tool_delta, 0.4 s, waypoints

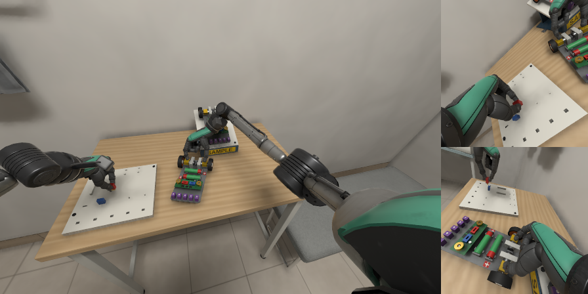R -84 443 470, -4 94 -33, -99 0 12, 37, tips 16 11 124, 15 83 125, 6 43 75, -10 40 66, -21 39 59. L -320 399 299, 0 100 1, 14 1 -99, 0, tips 15 -37 124, 16 -56 125, 6 -45 63, -10 -42 56, -22 -42 51. Base. Head -24 34. Camera 1345, 2 63 78, 100 -4 0

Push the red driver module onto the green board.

R497499509499500500499t495501500i500499500m500500500r500501500l500500500 L597486500501500510501t503476490i505524488m500500500r500500500l500500500 B500500500 E501500
